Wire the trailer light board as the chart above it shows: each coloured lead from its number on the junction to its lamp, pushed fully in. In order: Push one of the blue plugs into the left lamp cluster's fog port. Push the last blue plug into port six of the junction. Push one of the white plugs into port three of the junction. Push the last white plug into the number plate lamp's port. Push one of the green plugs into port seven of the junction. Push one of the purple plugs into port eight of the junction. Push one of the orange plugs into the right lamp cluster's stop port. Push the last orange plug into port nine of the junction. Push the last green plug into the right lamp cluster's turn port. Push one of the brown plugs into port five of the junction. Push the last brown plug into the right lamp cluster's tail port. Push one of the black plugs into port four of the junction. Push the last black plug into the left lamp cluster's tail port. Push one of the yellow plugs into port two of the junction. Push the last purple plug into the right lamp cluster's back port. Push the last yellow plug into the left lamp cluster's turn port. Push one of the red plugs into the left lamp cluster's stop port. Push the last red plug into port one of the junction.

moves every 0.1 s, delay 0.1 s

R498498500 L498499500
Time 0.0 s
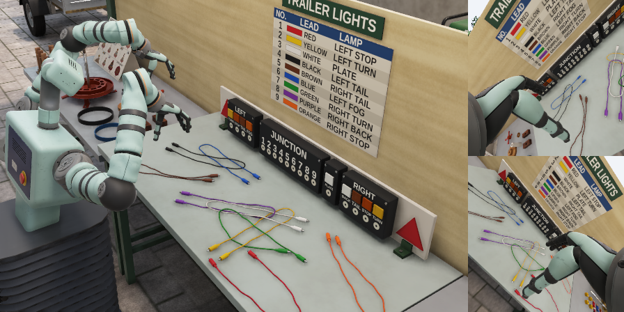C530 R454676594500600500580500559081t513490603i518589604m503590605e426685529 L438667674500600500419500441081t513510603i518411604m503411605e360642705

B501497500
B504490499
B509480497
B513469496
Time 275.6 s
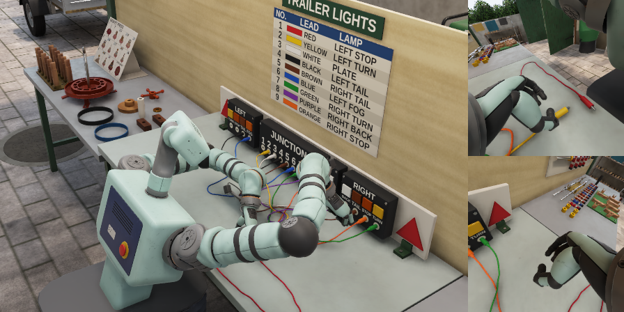C530 R576731564512589543566526429011t514523590i514556591m505536562e534688490 L503765580453585475454500589012t514478591i515443591m505464562e473739671

hold
L497501499
L495504497
L493510495
L491515494
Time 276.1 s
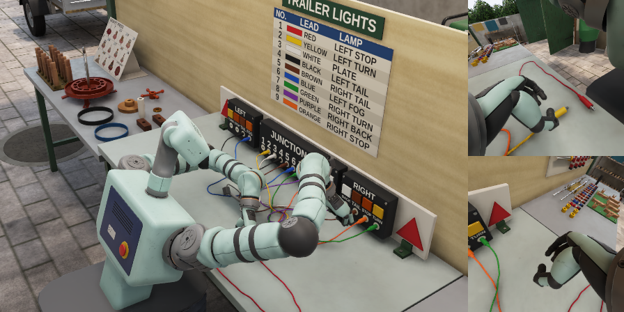C530 R576731564512589543566526429011t514523590i514556591m505536562e534688490 L502767579453585475454500589012t514478591i515443591m505464562e473740671

L491519495
L494521497
L497519499
L498514500
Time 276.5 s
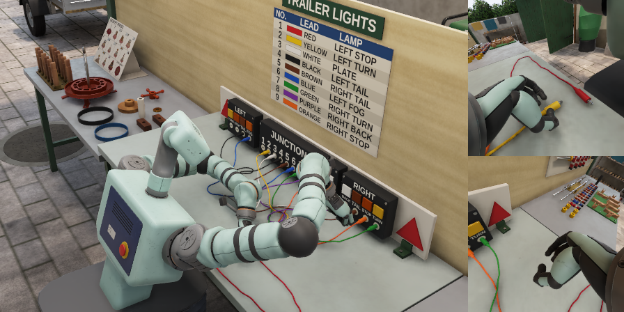C530 R576731564512589543566526429011t514523590i514556591m505536562e534688490 L499776577453585475454500589012t514478591i515443591m505464562e472745671

L499509500
L499505500
hold
Lt499500500
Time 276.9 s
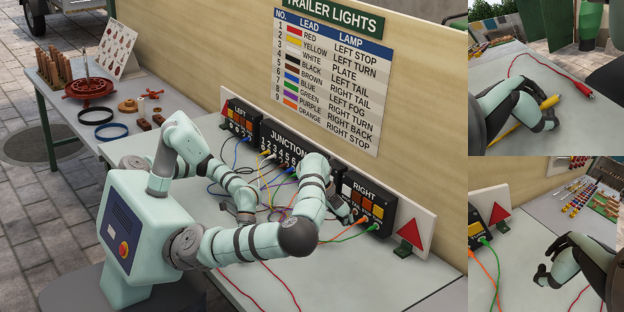C530 R576731564512589543566526429011t514523590i514556591m505536562e534688490 L499780577453585475454500589012t515478590i515444591m505464562e471747670

R499499500
Li499500501m500500501
Lt499497501i500502501
Lt499495501i500504501
Li500504500
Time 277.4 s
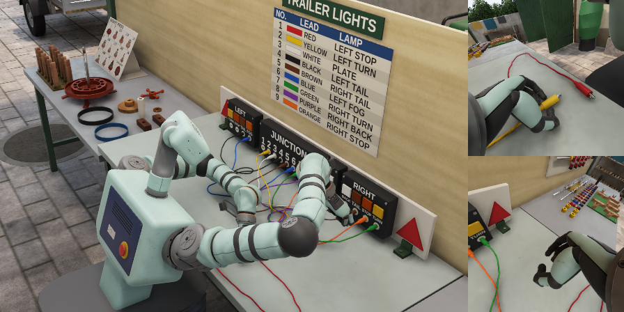C530 R576731564512589543566526429011t514523590i514556591m505536562e534688490 L499780577453585476454500589011t515478590i515444591m505464562e471747670

Li500505500
Lt499498500i500505500
Lt499498500
L498501500t499501500i501505501
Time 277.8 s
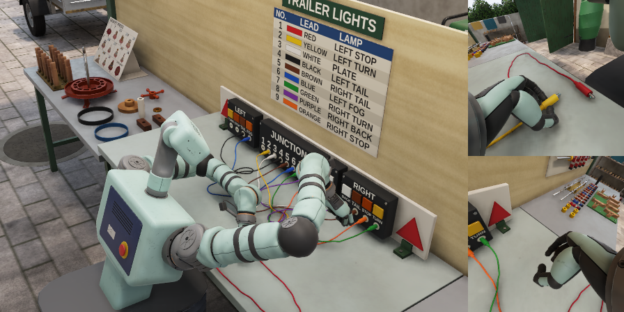C530 R576731564512589543566526429011t514523590i514556591m505536562e534689490 L499780577453585476454500589005t516474591i515449591m505464563e471747670

Lt499498499i500503499m500500499
Lt500491495i502509495m500500498
Lt501484491i503513490m500500497
Lt501483490i503514490m500500497
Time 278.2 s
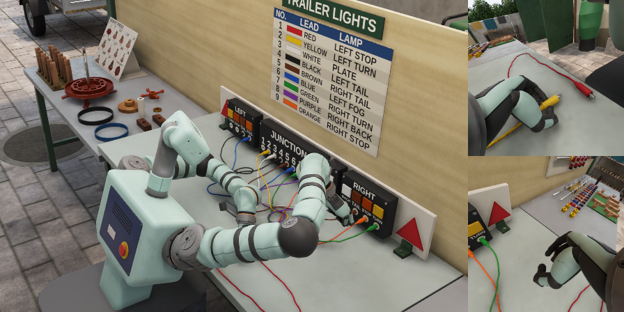C530 R576731564512589543566526429011t514523590i514556591m505536562e534689490 L499780577453585476454500589004t516474590i515452591m505464562e471747670

Lt501482491i503515491m500500497
Lm500500497
hold
Lm500500497
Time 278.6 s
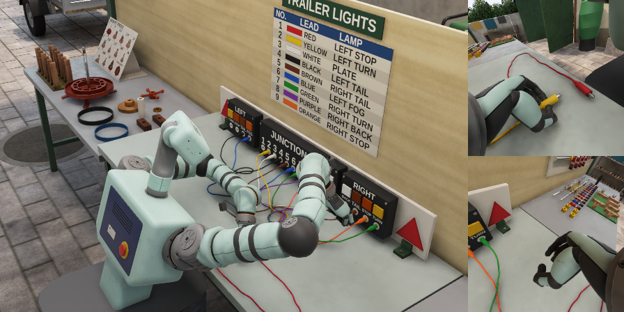C530 R576731564512589543566526429011t514523590i514556591m505536562e534688490 L499780577453585475454500589001t515472589i516453590m505463558e471747670

L499499500501501500500
L499496500501503500500
L499491500500506500500m500500498
L499482501500511500500t502485492i503514491
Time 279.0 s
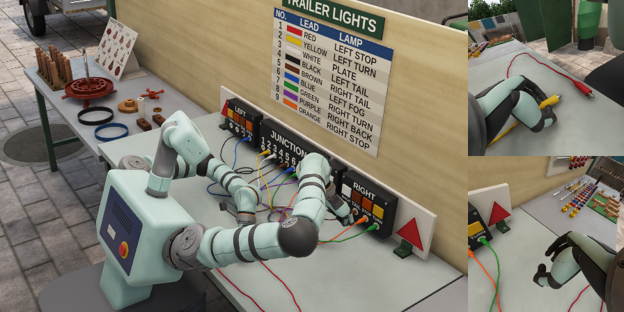C530 R576731564512589543566526429011t514523590i514556591m505536562e534689490 L499780577452585477456499590001t515472589i515452591m506463555e472747670

L498475504501515501500t502490495i502511494m500500498
L497473512501517501500t502494498i502507497m500499498
L496475522501519500500
L495478533501519500500t502491496i500509494
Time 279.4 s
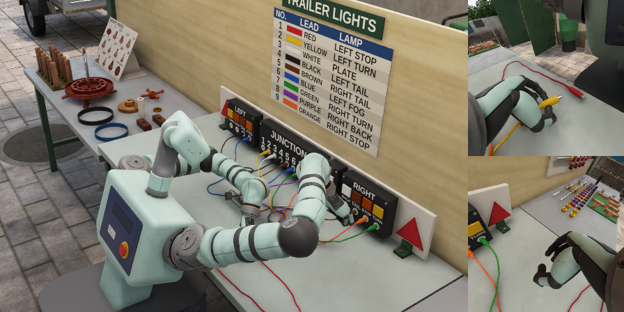C530 R576731564512589543566526429011t514523590i514556591m505536562e534688490 L499771580448585488475498597002t515472589i517452591m506463553e476740667

L494480542501519500500t502489495i500511493
L493482546501519500500t502487494i501513492
L493483547502519501500t502485493i502514491
L493483548502519501500t503484491i502515489
